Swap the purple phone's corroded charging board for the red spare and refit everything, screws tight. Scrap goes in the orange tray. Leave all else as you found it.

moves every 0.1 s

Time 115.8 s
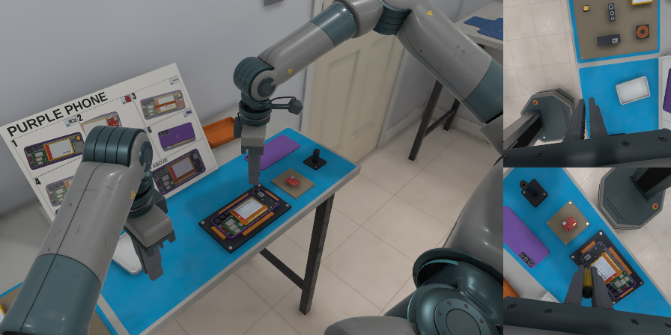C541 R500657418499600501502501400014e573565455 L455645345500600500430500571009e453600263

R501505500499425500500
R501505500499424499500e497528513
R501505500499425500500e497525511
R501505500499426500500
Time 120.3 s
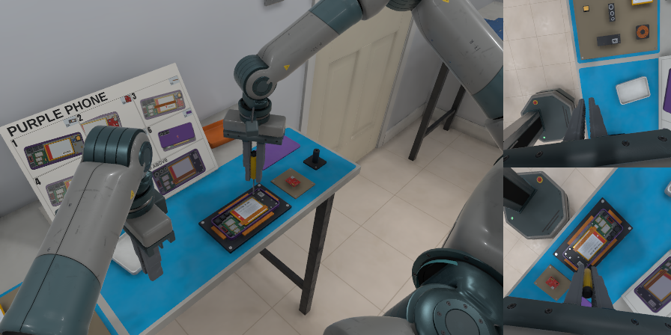C541 R500656418500600499405500532014e572547437 L455645345500600500430500571009e453600263

R501505501500536500500
R502507500500501500500
R502505501500467500500
R502505501501442500500
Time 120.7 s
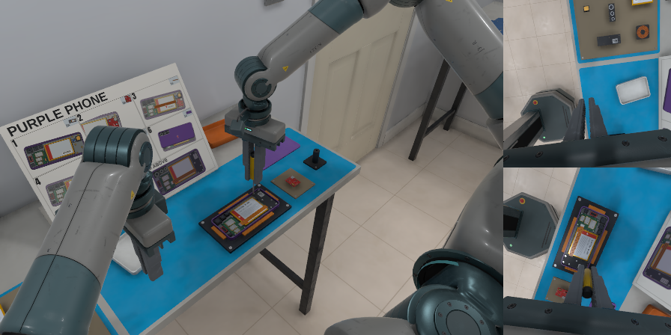C541 R500657417499600500412499548014e571545435 L455645344500600500430500571009e453600263

R502505501500429500500
R502505501500425500500
R502505501500425500500
R502505501500425500500
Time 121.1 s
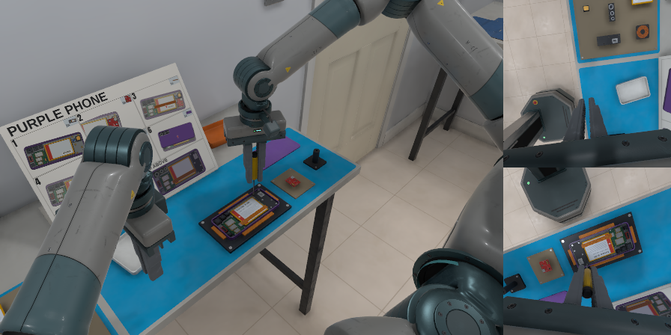C541 R500657418500600500406500465014e573554445 L455645345500600500430500571009e453600263

R502505501500425500500e499529524
R502505501499425500500e499529522
R501505501499425500500e498529520
R501505501499424500500e498530519
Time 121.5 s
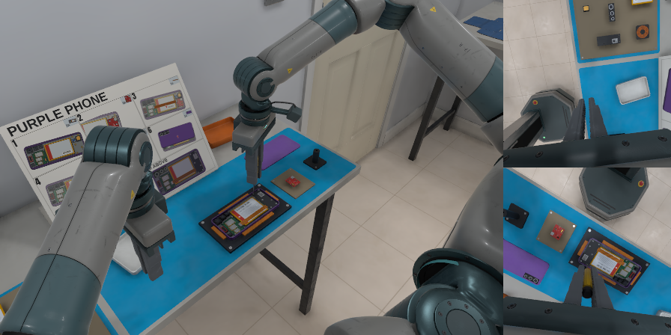C541 R500657418500600500468500405014e573562453 L455645345500600500430500571009e453600263

R501505501500424500500
R502505500500424500500
R502505500500425500500
R501505501499426500500e497527512
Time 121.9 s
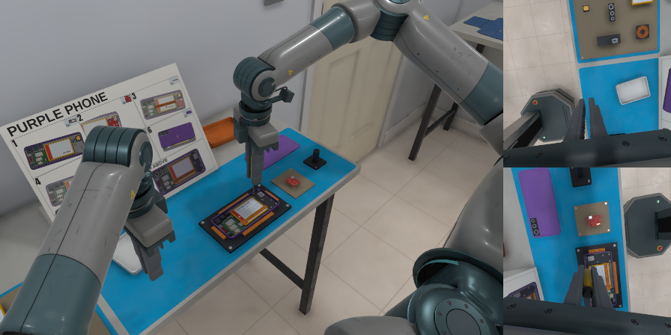C541 R500657418499600501555501416014e573570458 L455645345500600500430500571009e453600263

R501505501499427499500e497525510
R501505500499428499500e497524509
R501505500500428500500e497524508
R501505500499428500500e497522507
